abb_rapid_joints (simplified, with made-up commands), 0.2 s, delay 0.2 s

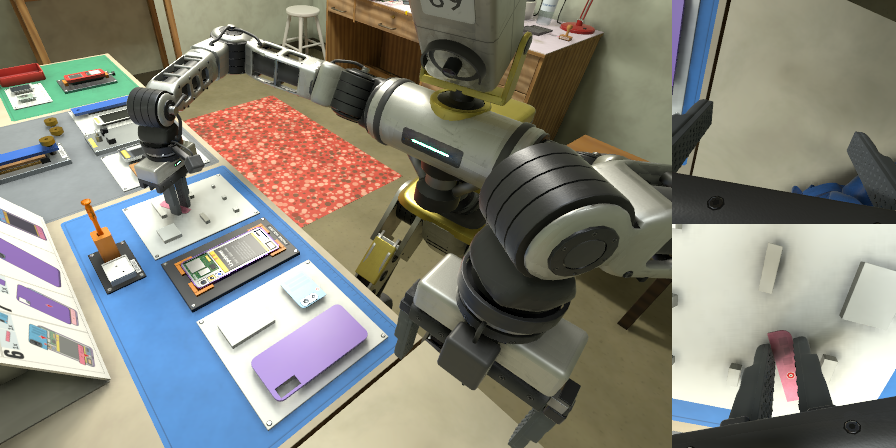R joints 117 71 -116 105 -82 88 -79, 411 -364 12, 0 0 -100, 93 35 0, 17. L joints 133 44 -114 88 -60 99 -141, 450 250 177, 0 0 -100, 0 100 0, 110. Torso joints 233. Base. Camera 661 275 523, -56 -49 -66, -68 73 4
T_ROB_R: MoveAbsJ [117.4,71.0,-115.8,104.7,-81.6,88.1,-79.3], v10, fine, tool0;
T_ROB_R: g_MoveTo 17.1;
T_ROB_L: MoveAbsJ [133.3,44.1,-114.3,87.8,-60.5,98.9,-140.5], v10, fine, tool0;
T_ROB_L: g_MoveTo 110.0;
Set_torso [232.5];
Set_base [0.0,0.0,0.0];

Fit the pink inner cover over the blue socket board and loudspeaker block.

T_ROB_R: MoveAbsJ [117.5,72.6,-115.7,104.1,-82.2,88.7,-75.5], v60, fine, tool0;
T_ROB_R: g_MoveTo 15.5;
Set_base [0.1,0.1,0.0];
